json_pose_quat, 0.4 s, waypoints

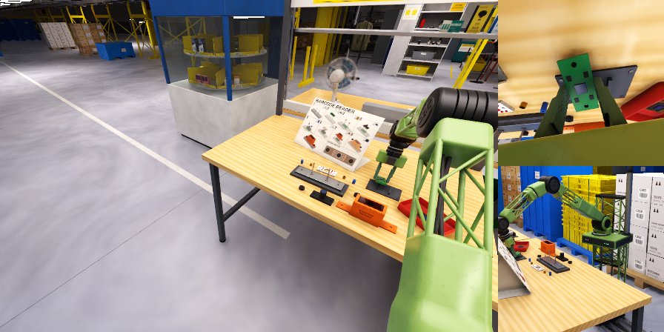R 981 -94 25, -28 9 -95, -20 -98 -4, 43. Base. Camera 22 226 666, 76 29 -58, 35 -93 0
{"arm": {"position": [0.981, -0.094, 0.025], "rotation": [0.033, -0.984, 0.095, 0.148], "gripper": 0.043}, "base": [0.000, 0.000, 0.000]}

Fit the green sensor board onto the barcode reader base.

{"arm": {"position": [0.976, -0.076, 0.085], "rotation": [0.035, -0.989, 0.052, 0.137], "gripper": 0.037}}
